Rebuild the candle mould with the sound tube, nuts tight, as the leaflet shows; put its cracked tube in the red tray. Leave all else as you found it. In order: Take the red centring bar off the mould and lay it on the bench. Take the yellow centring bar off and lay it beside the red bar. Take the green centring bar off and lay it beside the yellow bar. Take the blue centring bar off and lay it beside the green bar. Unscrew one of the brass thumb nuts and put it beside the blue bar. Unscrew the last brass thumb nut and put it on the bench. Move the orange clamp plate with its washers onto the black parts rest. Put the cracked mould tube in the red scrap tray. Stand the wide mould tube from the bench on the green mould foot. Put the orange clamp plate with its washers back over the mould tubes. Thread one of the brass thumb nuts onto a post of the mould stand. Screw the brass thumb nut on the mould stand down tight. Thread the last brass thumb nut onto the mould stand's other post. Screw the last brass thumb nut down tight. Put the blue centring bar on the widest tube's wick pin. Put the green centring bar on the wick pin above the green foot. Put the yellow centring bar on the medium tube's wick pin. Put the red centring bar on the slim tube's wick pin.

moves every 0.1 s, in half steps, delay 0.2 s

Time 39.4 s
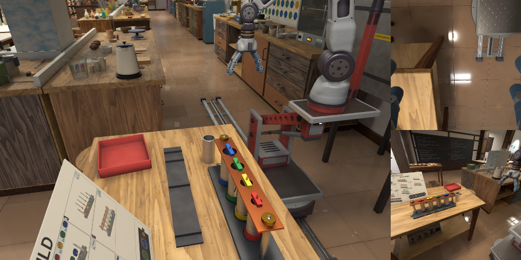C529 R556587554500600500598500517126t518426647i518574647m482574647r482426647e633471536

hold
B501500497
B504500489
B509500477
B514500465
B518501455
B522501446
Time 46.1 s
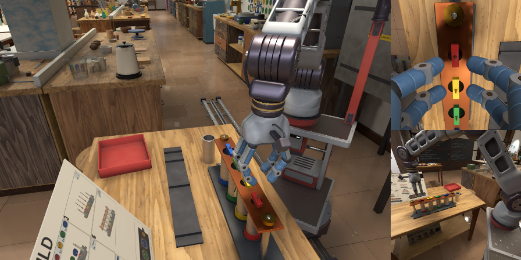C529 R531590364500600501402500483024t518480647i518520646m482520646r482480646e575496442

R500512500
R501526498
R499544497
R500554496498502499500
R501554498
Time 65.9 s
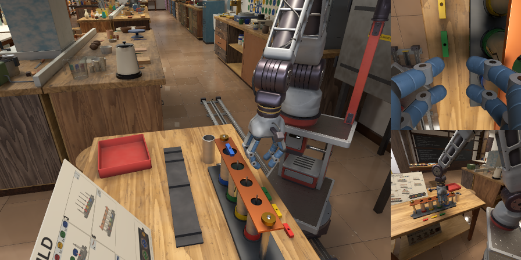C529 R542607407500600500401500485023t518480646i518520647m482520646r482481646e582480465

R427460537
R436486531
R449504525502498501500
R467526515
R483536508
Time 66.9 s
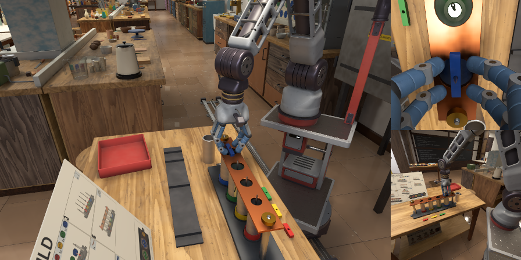C529 R523606417500600500401500483023t518480646i518520647m482520646r482481646e574482468

R498500499t500501500i500498500m500499500r500501500
R498502499t500505500i500495500m500496500r500505500
hold
R500502500t500505500i500495500m500496500r500505500
R500502500t500505500i500495500m500496500r500505500
Rt500505500i500495500m500496500r500505500
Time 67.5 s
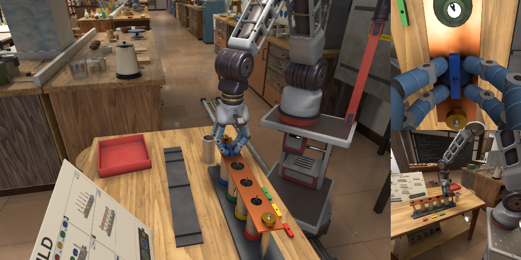C529 R523606417500600500401500483015t518485646i518515647m482516646r482485647e574482468

Rt500502500i500498500m500495500r500505500
Rm500499500r500501500
Rt500505498i500492497m500494498r500506498
Rt500509496i500487494m500489495r500511494
R500500500t500511495i500483493m500485493r500515493
R500490500i500484493
R500480500
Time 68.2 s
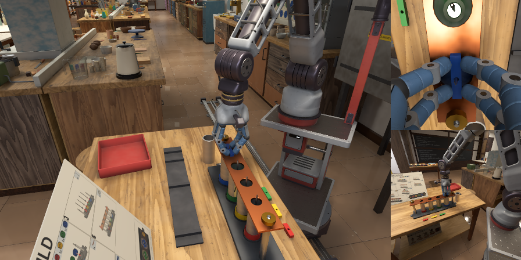C529 R523607417500600500401500483008t518489647i518512647m482513646r482489647e573482468

R500464500
R503456499
R512466503
R526486504
R547510508
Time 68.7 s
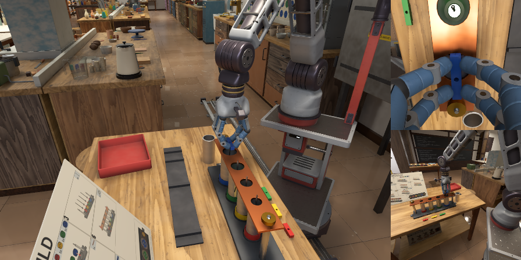C529 R523600417500600500401500483007t518489646i518512646m482512646r482489646e576480471

R564530511
R571546514
R570560513
R557572510
R544582509
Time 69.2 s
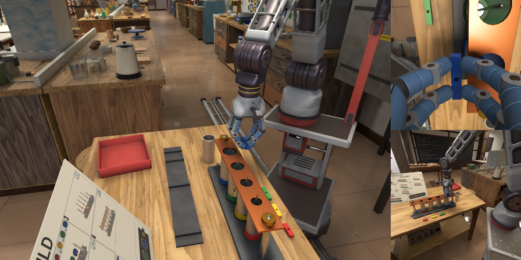C529 R536604419499600500401499483007t518489646i518512646m482512646r482489646e582478473

R529590506
R520594503500502500500
R511582502
R506566501
R502546501498500499500
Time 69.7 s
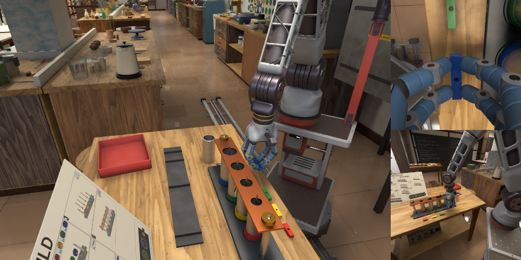C529 R547626421500600500401500484007t518489646i518512646m482512646r482489646e577483461

R500530500
R500516500
R498510499
hold
hold
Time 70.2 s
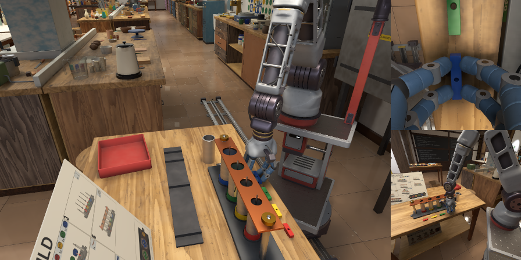C529 R548638421500600500401500484007t518489646i518512646m482512646r482489646e572489454

hold
Rt500508497i500489495m500490496r500510496
R500500500t500503499i500496499m500497499r500504499
Rt500499500i500501500m500501500r500499500
hold
Rt500499500r500499500
R500500500t500499500i500501500m500501500
R500496500t500497500i500503500m500503500r500497500
R500490500t500496500i500505500m500504500r500495500
R500484500i500504500
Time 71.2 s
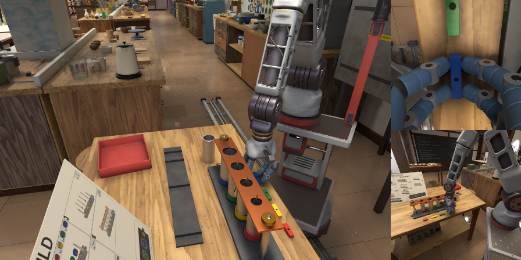C529 R547638421500600500401500484013t518486647i518514647m482515646r482487647e572489454

R500476500t500498500i500502500
R500462500
R499446502
R496428502
R492414502500504500500
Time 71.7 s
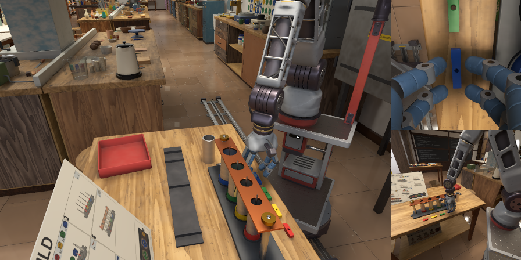C529 R548631421500600500401500484019t518483647i518518647m482518646r482482647e575486457

R485408505500524500500
R478410510500546500500
R464420516501564498500
R452434520503576499500
R443446524503584499500
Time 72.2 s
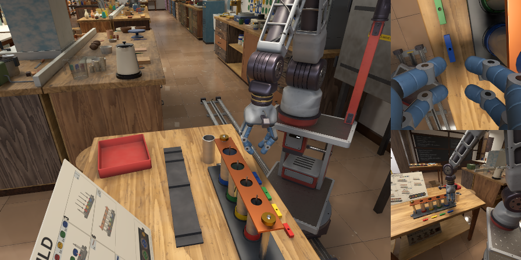C529 R543608423500600499400500508019t518482647i518518647m482518646r482482647e584477473

R438454525500586500500
R435466525500582500500
R439478526502574501500
R450502521502562501500
R461522513502550501500
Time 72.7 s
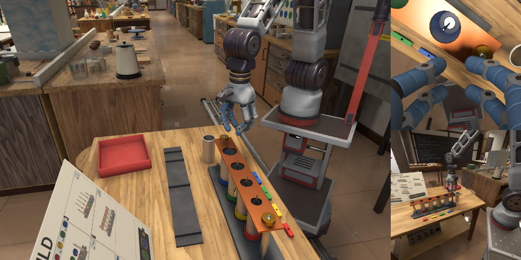C529 R526595430500600500438500579019t518482647i518518647m482518646r482482647e583475481

R476538509500542500500
R488544504500536500500
R496538502500522500500
R500526500502508501500
hold
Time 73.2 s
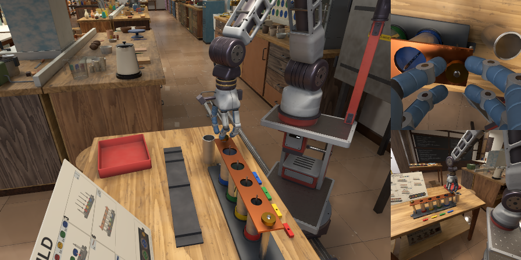C529 R520603433501600500470500595019t518482647i518518647m482518646r482482647e576478478

R500504500
hold
hold
R500502500499496502500t500502500i500498500m500499500r500502500
R499504502497492501500t500505500i500495500m500496500r500505500
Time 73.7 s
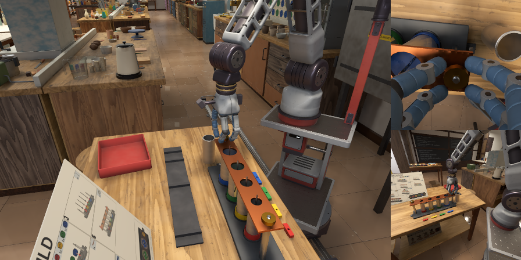C529 R520605433500600500471500596019t518482647i518518647m482518646r482482647e575479477

R499504502500490500500t500505500i500495500
R499502502501490498500t500505500i500494500m500496500r500505500
R501500498500484500500t500505500i500494500m500496500r500505500
R500500500500470500500t500505500i500494500m500496500r500505500
R502500501500436500500t500506500i500494500m500496501r500501500
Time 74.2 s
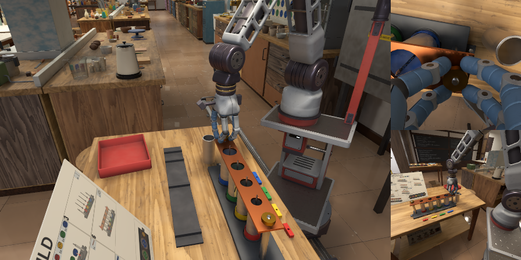C529 R520606433500600500463500593008t518488647i518512647m482514646r482488647e574479476

R502500501500404500500t500502499i500498499m500499500r500502499
R502500501500388500500t500505497i500491496m500493497r500510496
R502502501500384500500t499510494i500483491m500486493r500518492
R501500503500384500500t499513493i500479489m500482490r500522489
R499500502500384500500m500483491
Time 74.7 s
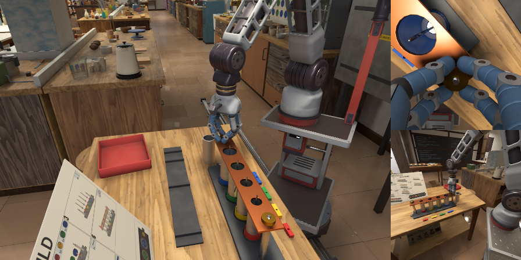C529 R520606433500600500410500543000t519493646i518509647m482510646r482489647e575479476

R499498502500384500500
R500498500500384500500m500486493r500516492
R500498500500384500500
R500498500500384500500
R499498502500386500500
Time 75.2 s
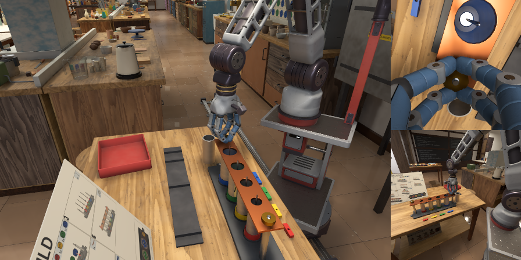C529 R520606433500600500426500433000t519495645i518506646m482507644r482494645e575479476

R499498502500386500500
R499498502500384500500
R500498500500384500500
R500498500500384500500r500515493
R500498500500384500500
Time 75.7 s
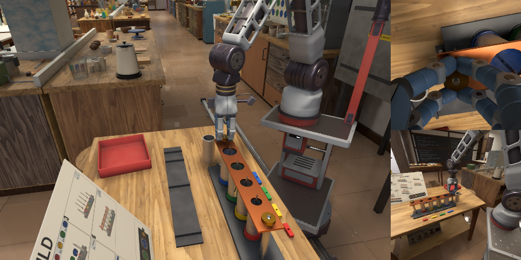C529 R520606433500600499513499401000t519495645i518506646m482507644r482495645e574479477

R499498502499384502500
R499498502499384502500r500515492
R500498500500384500500
R500498500500384500500
R500498500499384502500
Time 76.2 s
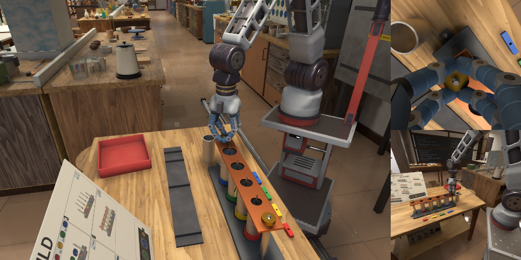C529 R520606433500600500593500464000t519495645i518506646m482507645r482495645e575479477

R499498502499392502500
R499498502500432500500
hold
R500498500500496500500
hold
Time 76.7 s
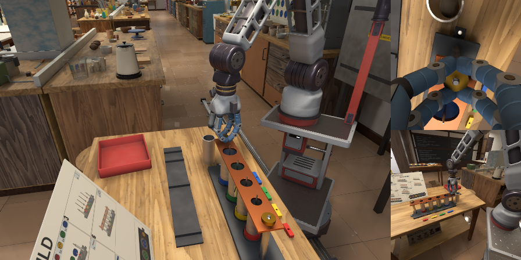C529 R520606433500600500589500545000t519495645i518506646m482507645r482495645e575479476

Rt499508497i500486494m500489495r500512495
R499498502500504500500t500503499i500495498m500496498r500504498
R499498502500510500500t500499500i500501500m500501500r500499500
R499498502500522500500
R500498500500538500500
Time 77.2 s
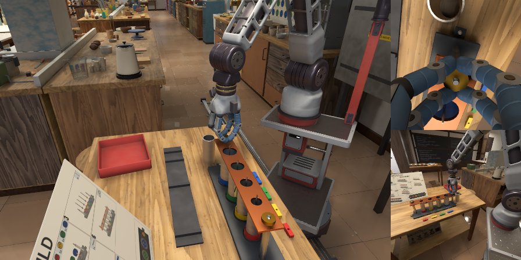C529 R520606433500600500590500544000t520494646i518507646m482508645r482494645e575479477

R500500500500570500500t500499500i500501500m500501500r500499500
R499500502500602500500t500497500i500503500m500503500r500497500
R499498502500616500500t499496500i500504500m500504500r500496500
R500498500500618500500i500504499m500504499r500495499
R502500501500618500500
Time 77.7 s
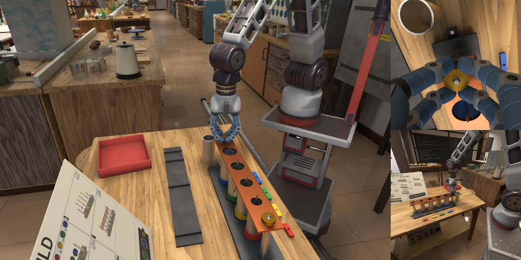C529 R520606433500600500599500484002t520491645i518510646m482510645r482492645e575479477

R500500500500618500500r500497500
R500500500500618500500m500499500
R500500500500618500500i500500501r500501501
R500500500500618500500t501501499i500499500
R500500500498618499500i500498500m500498500r500502500
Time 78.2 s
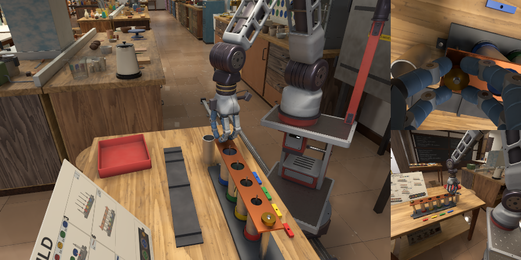C529 R520606433499600500521500402008t519489646i518513645m482513644r482487645e575479477

R500500500498618499500i500498500
R500500500500618500500m500498500
R500500500501618498500
R500500500500618500500
R500500500500618500500
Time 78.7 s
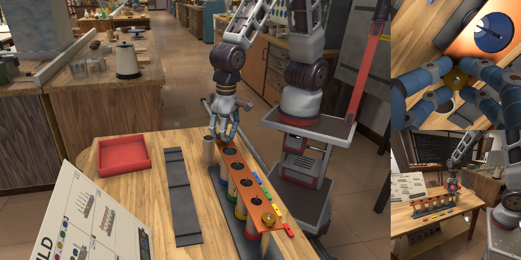C529 R520606433500600500430500429005t520490645i518511646m482511644r482489645e575479477

R500500500500618500500
R499500502500620500500i500501500r500501500
R500500500500620500500
R500500500500618500500
R500500500500618500500
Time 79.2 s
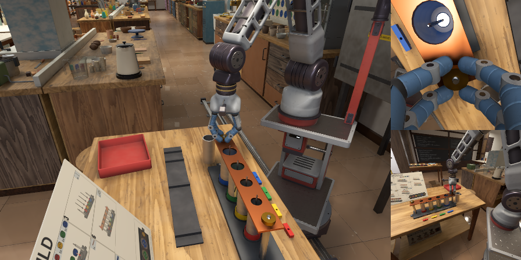C529 R520606433500600500405500530005t520490645i518510645m482511645r482489645e575479477

R500500500500618500500
R500500500500618500500
R500500500500618500500
R500500500500618500500
R500500500501618498500m500499500
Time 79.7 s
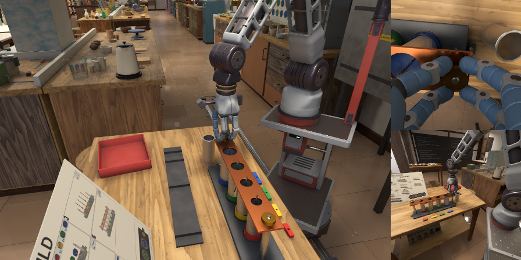C529 R520606433500600500494500600006t520489645i518512646m482511645r482490645e575479477

R498500499501610498500r500500499
R498500499500570500500
hold
R499500502500504500500i500499500r500499500
hold
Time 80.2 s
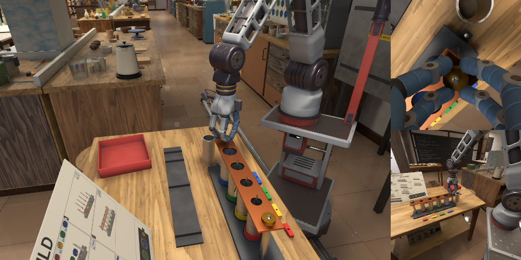C529 R520606433500600499563500577007t520489645i518512646m482511645r482490644e575479477

Rt499498502i500502501m500502502r500497502
R500500500500496500500t499501502m500499502r500500502
R500500500500490500500r500501502
R500500500500478500500t499504500m500496500r500503501
R500500500500462500500t499505500m500495500r500504500
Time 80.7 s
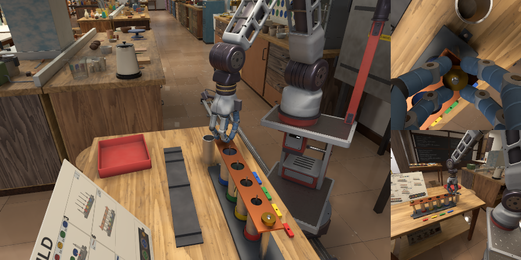C529 R520606433500600500562500578008t519489647i518513646m482511647r482489646e575479477

R500500500500430500500t500505500m500495500r500506500
R500500500500400500500t500501499i500498499m500498499r500503499
R500500500500386500500t500505497i500491497m500492496r500509496
R500500500499382502500t499509496i500485495m500487494r500515493
R500500500499382502500t499510495i500485494m500484492r500517492
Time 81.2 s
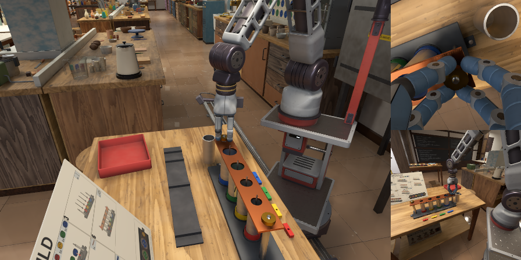C529 R520606433500600500495500600002t519494646i518511646m482507646r482492647e575479476

R500498500500382500500t499509496m500485493
R500498500500382500500
R500498500500382500500
R500498500500382500500
R500498500500382500500
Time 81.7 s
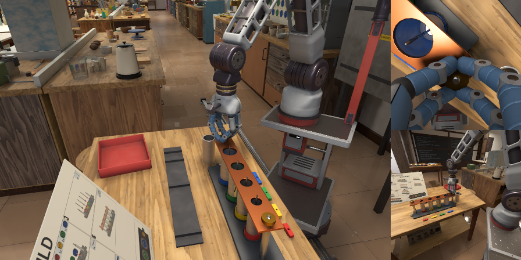C529 R520606433500600500414500551000t519496646i518508645m482506646r482493646e575479477

R500498500498382499500
R500498500500382500500
R500498500500382500500
R500498500500382500500
R500498500500382500500
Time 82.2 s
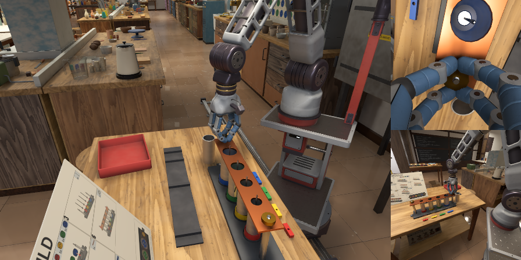C529 R520606433500600500415500447000t519496646i518508645m482506646r482493646e575479477

R500498500500382500500
R500498500500382500500
R500498500500382500500
R500498500500382500500
R500498500500382500500
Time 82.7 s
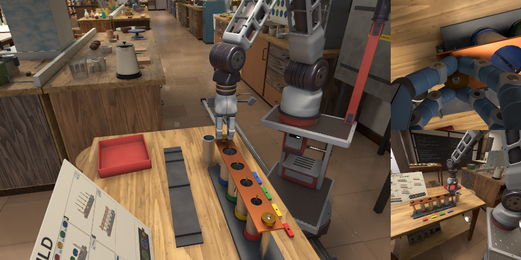C529 R520606433500600500519500402000t519496646i518508645m482506646r482493646e575479477

R500498500500382500500
R502498501500382500500
R502498501500382500500
R502498501500382500500
R500498500500382500500
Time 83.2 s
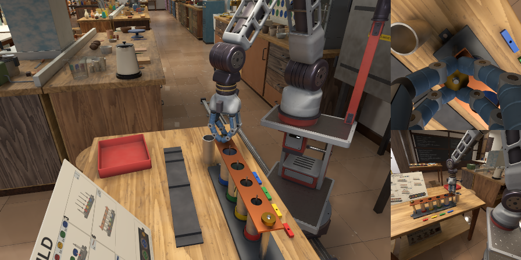C529 R520606433500600500592500461000t519496646i518508645m482505646r482493646e575479477

R500498500500390500500
R500498500500430500500
R500498500500474500500
hold
hold
